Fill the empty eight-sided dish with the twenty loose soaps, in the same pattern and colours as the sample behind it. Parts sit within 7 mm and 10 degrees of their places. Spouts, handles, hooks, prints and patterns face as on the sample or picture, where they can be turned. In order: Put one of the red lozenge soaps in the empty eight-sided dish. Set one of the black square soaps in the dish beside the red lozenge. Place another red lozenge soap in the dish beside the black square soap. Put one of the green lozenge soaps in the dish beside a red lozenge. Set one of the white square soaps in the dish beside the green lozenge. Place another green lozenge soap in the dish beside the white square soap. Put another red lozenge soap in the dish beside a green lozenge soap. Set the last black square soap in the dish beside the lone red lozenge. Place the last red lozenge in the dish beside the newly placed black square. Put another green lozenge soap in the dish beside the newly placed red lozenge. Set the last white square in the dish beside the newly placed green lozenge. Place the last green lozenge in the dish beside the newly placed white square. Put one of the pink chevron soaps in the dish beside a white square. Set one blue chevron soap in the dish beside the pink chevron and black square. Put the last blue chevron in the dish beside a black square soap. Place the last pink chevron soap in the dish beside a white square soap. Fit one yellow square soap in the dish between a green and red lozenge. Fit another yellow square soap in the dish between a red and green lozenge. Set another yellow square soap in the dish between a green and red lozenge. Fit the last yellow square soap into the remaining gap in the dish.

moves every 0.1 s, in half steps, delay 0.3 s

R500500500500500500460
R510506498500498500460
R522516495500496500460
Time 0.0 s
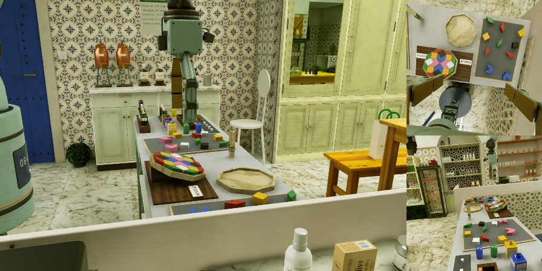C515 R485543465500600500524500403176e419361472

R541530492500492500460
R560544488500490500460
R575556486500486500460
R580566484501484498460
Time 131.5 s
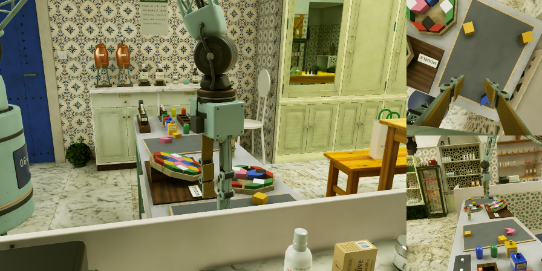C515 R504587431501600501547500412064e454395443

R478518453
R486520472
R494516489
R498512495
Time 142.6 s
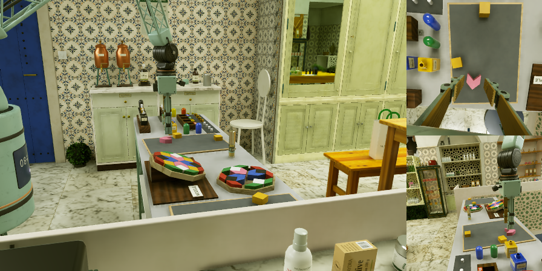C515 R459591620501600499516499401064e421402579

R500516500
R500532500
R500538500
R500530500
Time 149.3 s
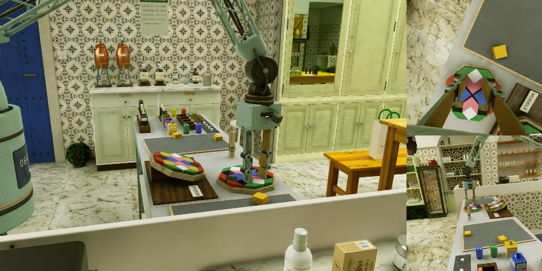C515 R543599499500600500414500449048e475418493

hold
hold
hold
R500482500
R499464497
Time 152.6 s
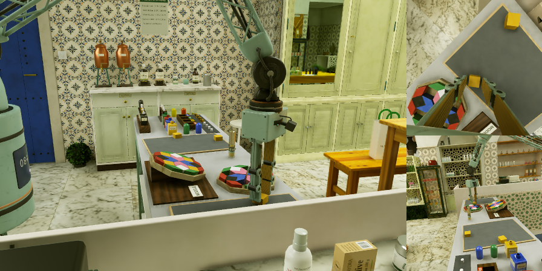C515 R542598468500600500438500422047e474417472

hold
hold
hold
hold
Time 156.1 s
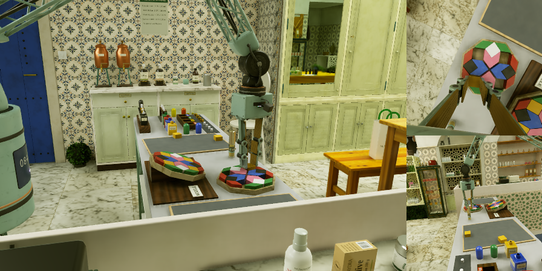C515 R541597523500600500414500449033e472417509

hold
hold
hold
hold
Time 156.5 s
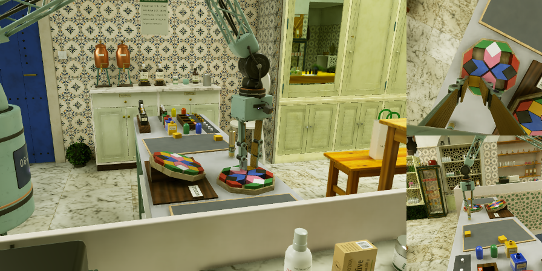C515 R541597523500600500414500449044e472418509

hold
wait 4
R500484500
R499464502
R498436510500502500500
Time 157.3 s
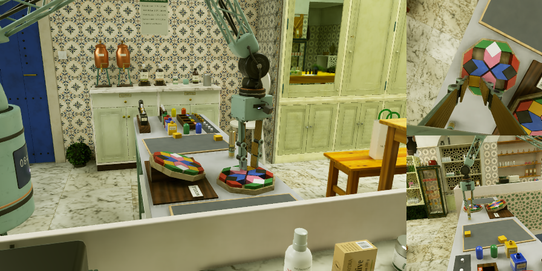C515 R541597523500600500414500449039e472418509

R496422523500502500510
R490418546499504502500
R485426568499504502500
R482446588499506502500
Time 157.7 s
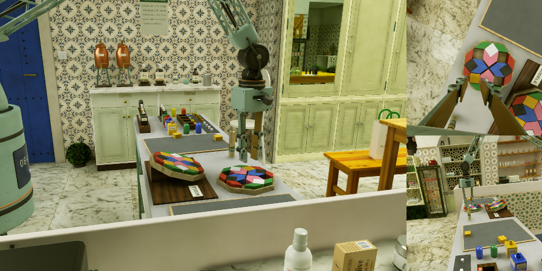C515 R540586526501600500414501450039e467409510

R479462600499506502500
R478480606499506502500
R478488606502506501500
R478496606502508501500
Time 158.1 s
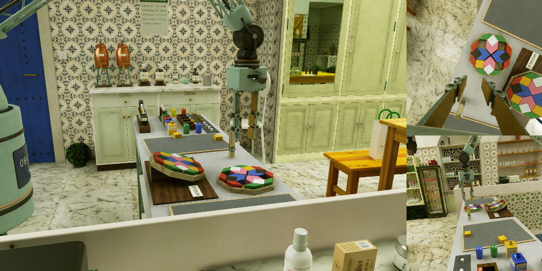C515 R537573543501600500412500453049e459402519

R478500606502508501500
R476502610502506501500
R477500608502506501500
R477500608503508499500
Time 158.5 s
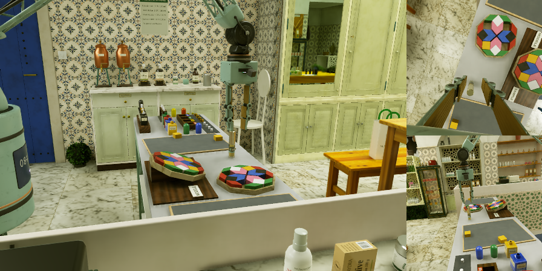C515 R532572566500600499409500458049e455404533

R477504608504508500500
R477506608504506500500
R478510606502506501500
R478516606502506501500
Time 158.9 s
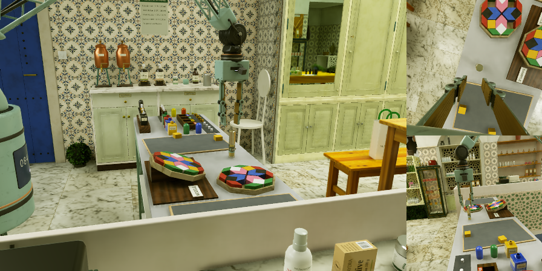C515 R527572589500600499407500463049e451407547

R479524605503508499500
R479536600503508499500
R479546594503506499500
R484554574
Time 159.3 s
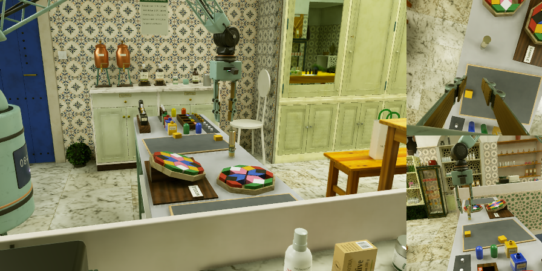C515 R522575611500600498405499468049e448415561

R488558550504502500500
R497548527
R500538511
R500522504
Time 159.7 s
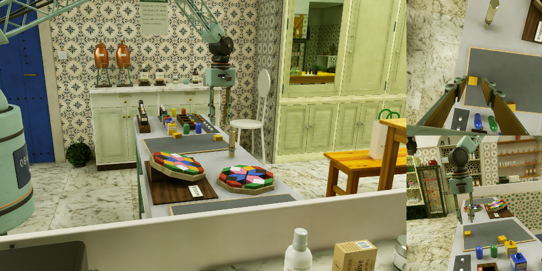C515 R519585627499600498404499471049e448426572

R500514500
hold
hold
R500500500
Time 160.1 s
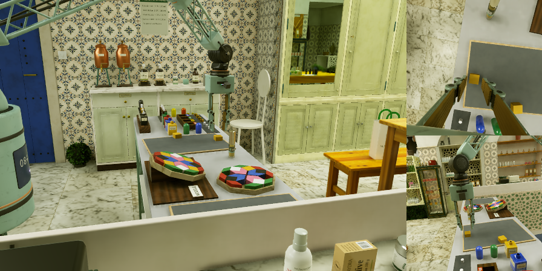C515 R519591629499600499404499471049e449430573

hold
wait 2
R500516500
R500530500
R499536502
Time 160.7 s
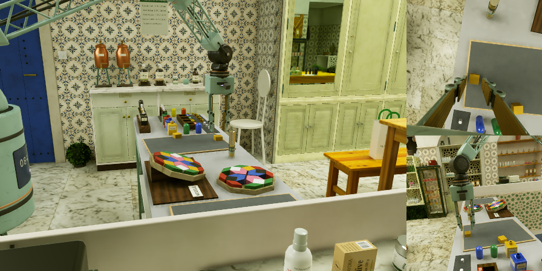C515 R519591629500600500404500471049e449430573

R499526502
R500516500
hold
hold
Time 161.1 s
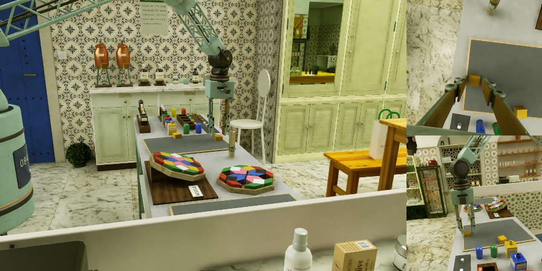C515 R518597629499600500404499471049e451434574

R500498500501500498460
R500500500500500500460
R500500500500500500460
R500502500500500500463
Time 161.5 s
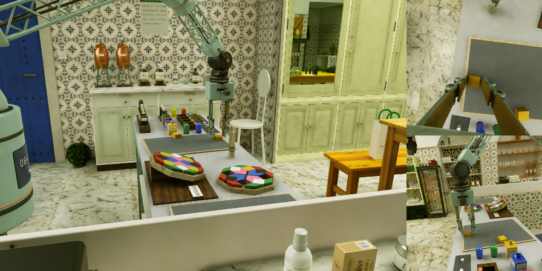C515 R519598629500600500404500471048e451434574

hold
hold
hold
hold
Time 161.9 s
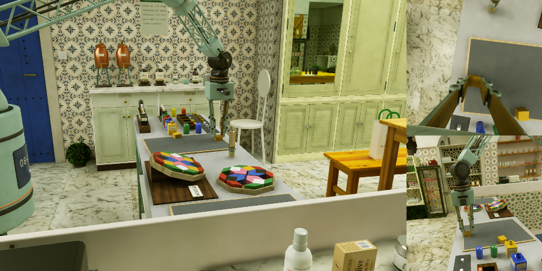C515 R518598629500600500404500471033e451434574

R500486500
R500464500
R500434496
R499416488
R500406471499498502500
R501408454499496502500
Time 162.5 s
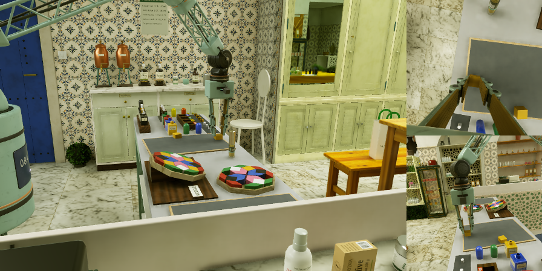C515 R519593629500600500404500471033e449429573

R502422433498496504500
R503436416497496503500
R504454405497494503500
R504466399497494501500
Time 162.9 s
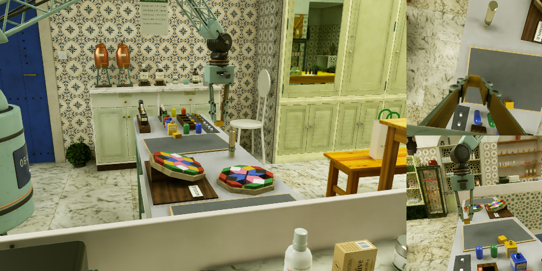C515 R518575622501600501405501469033e445413564

R506478395497494501500
R505486392497494503500
R502492393497494503500
R502496393497494501500
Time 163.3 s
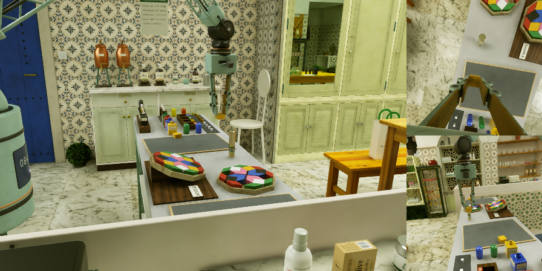C515 R519565602501600501406501465033e444402551

R503500392497494501500
R503500392497494501500
R503502392497494501500
R503504392497494501500
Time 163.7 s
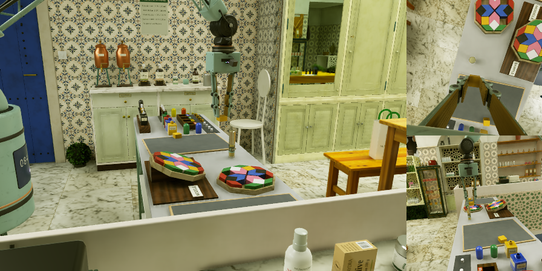C515 R520564579501600501408501461033e446395538

R504508394497494501500
R504510394497494501500
R502516393496494500500
R501520395496494500500
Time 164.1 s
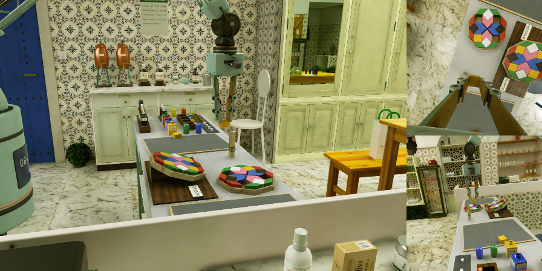C515 R520564557501600502410501457033e448391525

R502528400497496501500
R503538402497496501500
R504554409497494501500
R503564420
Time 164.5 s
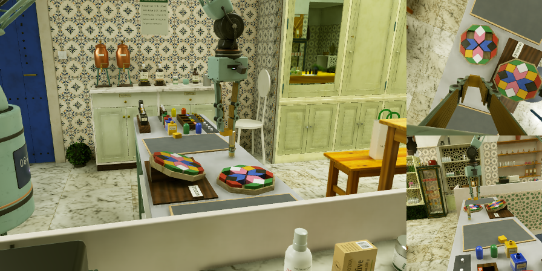C515 R521568534500600501412501453033e451391512

R500570441496498498500
R499566462496498498500
R501552483
R501538494
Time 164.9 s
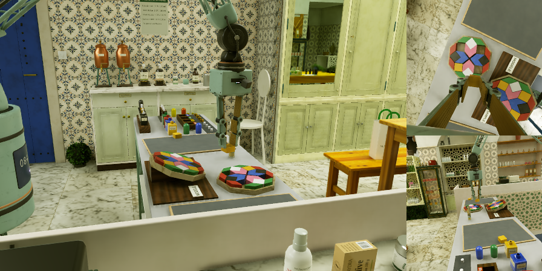C515 R522580516499600501413500450033e460398503

R501522498
R500512500
hold
R500500500
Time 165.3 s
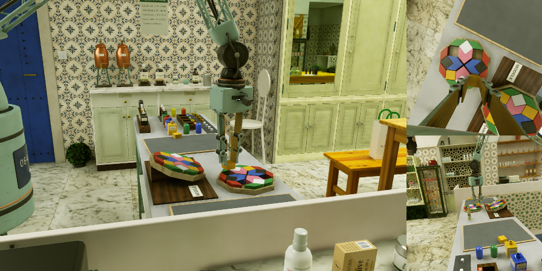C515 R522590512499600500414499449033e464404503

R500500500
hold
hold
R500510500
R500520500
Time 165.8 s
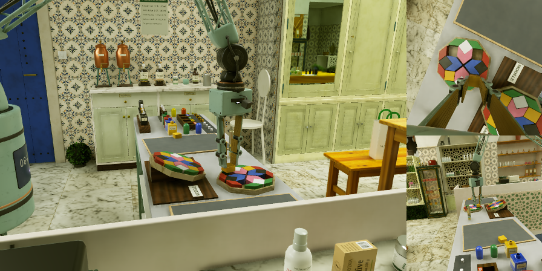C515 R521591512500600500414500449033e464404503

R503524499
R501520498501500498500
R500516500
R500514500
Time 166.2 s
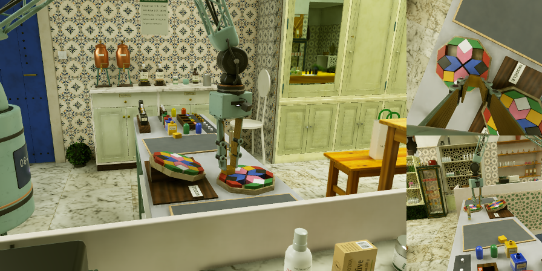C515 R522594512499600499414499449033e466406503

R500508500
R500504500500500500510
R500500500500500500505
hold
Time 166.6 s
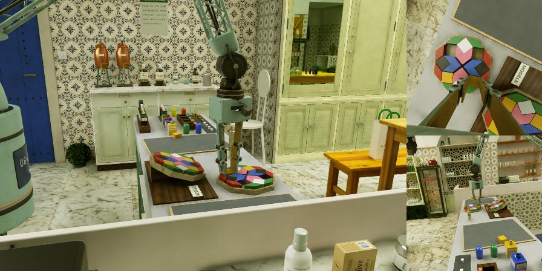C515 R522597512500600500414500449033e467408503

R500500500
hold
hold
R500484500
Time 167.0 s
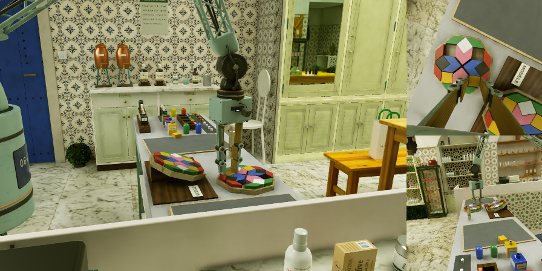C515 R522597512500600500414500449039e467408503

R498466505
R488450525
R477450551499500502510
R467466577
R461486595
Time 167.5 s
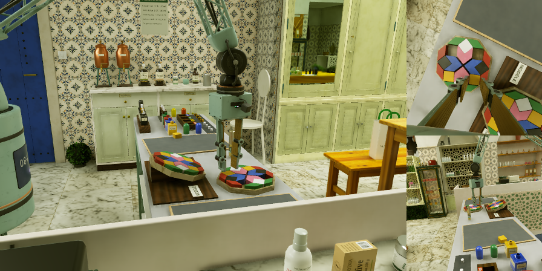C515 R521591514501600500414501449039e464404504

R457498604500502500500
R455498605
R455500605
R457502605
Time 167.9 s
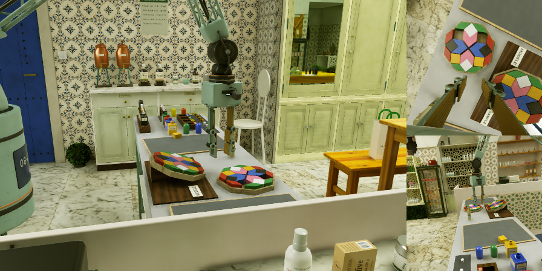C515 R513587533501600499413500450049e457399517

R455502605
R456500603504502502500
R456502603
R457500604
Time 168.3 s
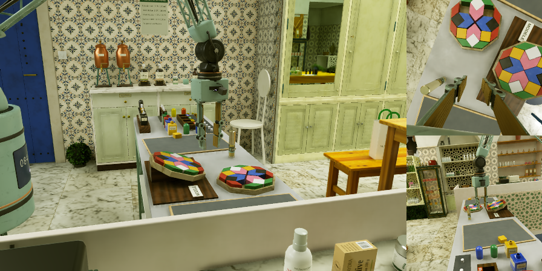C515 R504587555501600498413500450049e451398533

R457500605
R455500605504502502500
R456502603
R457500604
